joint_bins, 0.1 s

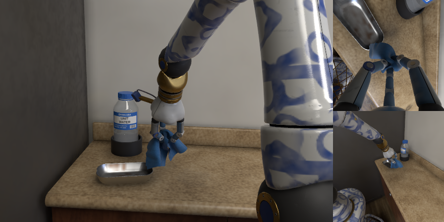R joints 29 13 12 116 -21 26 90, 521 -184 977, 39 -24 -89, -8 -97 23, 3, tips 0 -3 146, 11 7 146, -9 9 146. Torso joints 497. Camera -53 336 1250, 71 -66 -24, -67 -74 3

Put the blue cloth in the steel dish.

128 128 128 128 128 128 128 78 128 128 128 128 128 128 128 128 128 128
